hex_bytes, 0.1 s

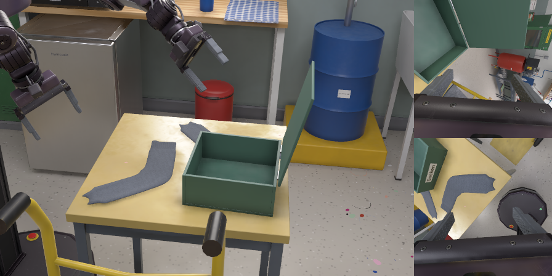R -361 607 1124, 32 93 20, -77 38 -52, 110. L 26 510 1219, 65 58 -50, 44 -81 -38, 110. Base. Camera 862, 1 50 87, 100 -3 0

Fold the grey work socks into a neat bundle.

8008008008008008000007D077B821865778978000800800800
